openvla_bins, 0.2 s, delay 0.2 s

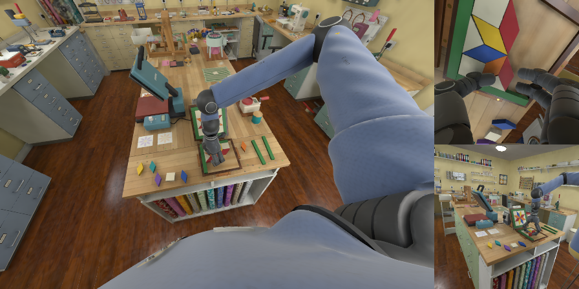R -27 72 806, 0 61 79, 56 66 -51, 38, tips 0 -32 159, 15 29 160, -15 28 160. Base. Head -12 52. Camera 715, 0 -60 -80

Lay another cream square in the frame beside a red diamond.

108 133 118 128 135 138 76 128 129 127 128 128 128 128 128 128 128 128 128 128 128
